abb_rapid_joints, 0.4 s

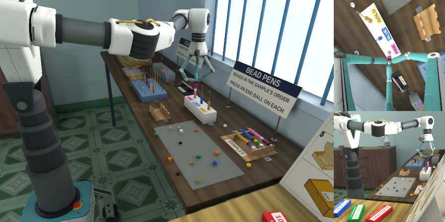R joints 79 -2 -74 58 70 -96 -71, 685 86 109, 0 0 -100, -62 78 0, 12, tips 0 -12 166, 11 7 167, -11 6 167. Torso joints 346. Base. Camera 332 -883 506, 19 87 -46, 98 -22 0
MoveAbsJ [79.2,-1.9,-74.0,58.3,69.9,-96.5,-71.2], vmax, fine, tool0;
g_MoveTo 12.1;
Set_thumb [0.0,-11.7,166.5];
Set_index [11.3,6.7,167.1];
Set_middle [-11.0,5.9,167.2];
Set_torso [345.9];
Set_base [0.0,0.0,0.0];

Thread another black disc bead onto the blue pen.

MoveAbsJ [79.4,3.1,-72.0,67.0,70.9,-100.2,-68.3], vmax, fine, tool0;
g_MoveTo 41.8;
Set_thumb [0.0,-26.8,167.5];
Set_index [23.1,13.5,167.1];
Set_middle [-23.2,13.4,167.2];
